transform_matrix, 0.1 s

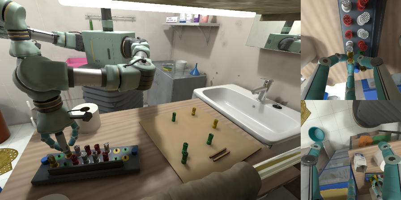R 449 -82 202, 0 0 -100, 0 100 0, 142, tips 0 -82 147, 71 41 147, -71 41 147. L 596 228 64, 0 0 -100, 54 84 0, 17, tips 0 15 145, 15 -9 145, -14 -8 146. Base. Camera 784 590 413, -81 -32 -48, -38 92 3
right matrix: -1.000 0.000 -0.002 0.449 0.000 1.000 -0.001 -0.082 0.002 -0.001 -1.000 0.202; gripper: 0.142; thumb: 0.000 -0.082 0.147; index: 0.071 0.041 0.147; middle: -0.071 0.041 0.147
left matrix: -0.843 0.538 -0.004 0.596 0.538 0.843 -0.001 0.228 0.002 -0.003 -1.000 0.064; gripper: 0.017; thumb: 0.000 0.015 0.145; index: 0.015 -0.009 0.145; middle: -0.014 -0.008 0.146
base: 0.000 0.000 0.000

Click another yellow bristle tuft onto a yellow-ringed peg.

left matrix: -0.843 0.538 -0.003 0.586 0.538 0.843 -0.001 0.235 0.002 -0.002 -1.000 0.084; gripper: 0.019; thumb: 0.000 0.017 0.145; middle: -0.015 -0.009 0.146
